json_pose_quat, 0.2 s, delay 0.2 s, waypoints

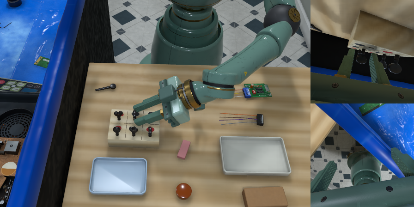R 520 -78 204, 0 0 -100, 0 -100 0, 110. L 717 247 55, 55 -67 -49, 76 65 -3, 31. Camera 1094 542 721, -51 -34 -79, -57 82 2
{"right": {"position": [0.520, -0.078, 0.204], "rotation": [0.000, 1.000, 0.000, -0.001], "gripper": 0.110}, "left": {"position": [0.717, 0.247, 0.055], "rotation": [0.453, 0.356, 0.786, -0.223], "gripper": 0.031}}

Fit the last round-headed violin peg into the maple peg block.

{"right": {"position": [0.520, -0.077, 0.204]}, "left": {"rotation": [0.454, 0.358, 0.786, -0.218], "gripper": 0.029}}
